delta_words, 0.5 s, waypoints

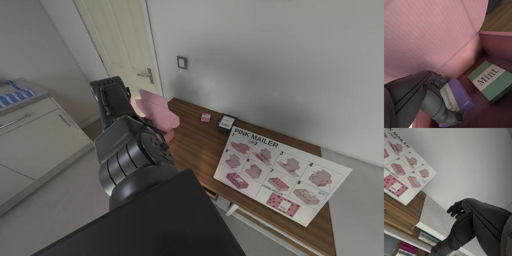R 423 528 -190, 40 82 41, 57 -57 59, 73, tips 13 -4 105, 18 82 105, 3 82 105, -10 83 102, -23 80 90. L -300 626 595, 1 100 0, -50 0 -86, 60, tips 13 -5 105, 18 -77 105, 3 -77 106, -10 -78 103, -23 -75 92. Base. Head 59 46. Camera 1539, 0 72 69, 100 0 0

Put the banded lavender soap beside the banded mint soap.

R near 1 close 1t500500500i500501500m500500500r500500500l499503499 L down 30 near 1 tipaway 0 close 15t500475497i500515500m500506500r501503500l500499500 B500501500 E499500
